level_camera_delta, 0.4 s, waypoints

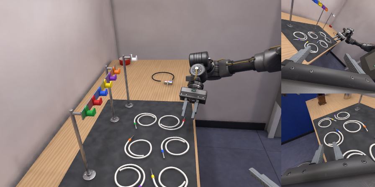R 164 537 719, -35 56 -75, -91 -2 41, 30. L 181 441 304, -26 22 94, 88 -34 32, 110. Camera 635, -4 50 86, 100 7 0

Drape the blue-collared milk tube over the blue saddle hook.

R496537438508488494496 L500500500
